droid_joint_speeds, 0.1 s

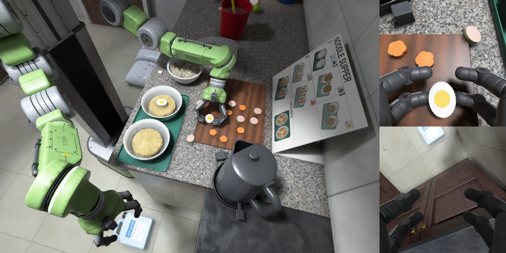R joints 28 0 73 42 132 135 29, 534 -424 915, 16 -5 -99, 28 96 0, 59, tips 18 -38 147, 18 37 147, -18 37 147, -18 -37 147. L joints -2 5 53 39 72 -105 47, 599 26 824, 13 -63 -77, -98 -20 0, 26, tips 18 22 131, 18 -20 131, -18 -24 131, -18 24 130. Torso joints 657. Base. Camera 714 -385 1488, -23 46 -86, 89 45 1

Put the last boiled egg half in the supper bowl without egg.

[0.00, 0.00, 0.00, 0.00, 0.00, 0.00, 0.00, 0.53, 0.000, 0.000, 0.000, 0.000, 0.000, 0.000, 0.000, 0.000, 0.000, 0.000, 0.000, 0.000, 0.00, 0.00, 0.00, 0.00, 0.00, 0.00, 0.00, 0.81, 0.000, 0.011, -0.015, 0.000, 0.023, -0.010, 0.000, 0.041, -0.014, 0.000, -0.042, -0.013, 0.000, 0.000, 0.000, 0.00]
